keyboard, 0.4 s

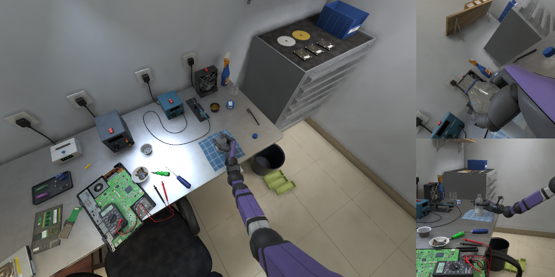R 60 754 457, -73 -3 68, 68 -5 73, 30, tips 17 14 122, 20 65 123, 2 54 125, -12 57 119, -27 66 108. Base. Camera 844, 0 86 51, 100 0 0

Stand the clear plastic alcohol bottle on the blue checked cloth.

> s1 x3 thumb 1 -18 4 index 0 20 5 middle -2 12 5 ring -1 3 1 little 1 1 0
